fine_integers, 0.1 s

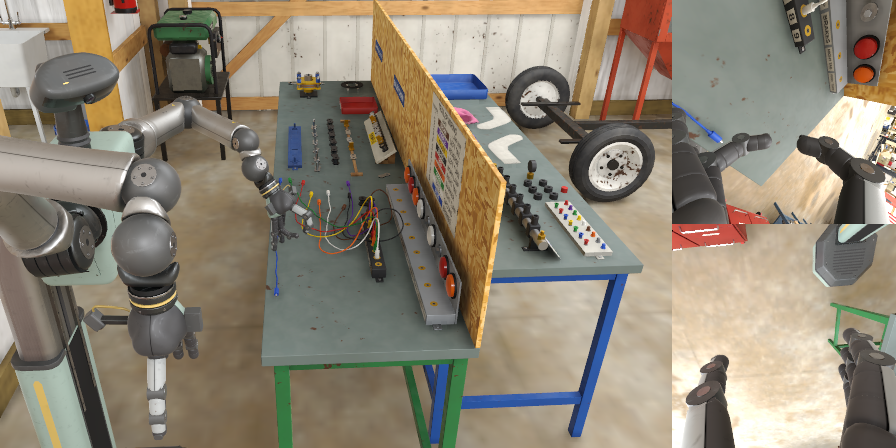R 340 -591 435, 0 0 -100, 0 100 0, 126, tips 0 -75 145, 23 74 147, 0 74 147, -23 74 147. L 531 255 176, 55 -28 -79, 67 -42 61, 25, tips 0 23 129, 23 -102 129, 0 -20 131, -23 -101 131. Base. Camera 537 -1236 1057, 5 87 -49, 100 -6 0
34027,-59127,43510,2,-31392,-28,12610,0,-7532,14508,2303,7365,14673,0,7365,14673,-2303,7365,14673,53123,25519,17589,22165,12508,4777,2510,0,2257,12909,2303,-10226,12914,0,-2023,13054,-2303,-10104,13063,0,0,0

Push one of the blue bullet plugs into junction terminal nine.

34018,-59127,43513,2,-31404,-37,12610,0,-7528,14510,2303,7360,14675,0,7360,14675,-2303,7360,14675,50045,24452,17593,21784,13274,2836,2525,0,2243,12912,2303,-10152,12976,0,-2012,13062,-2303,-10328,12844,-9,4,5
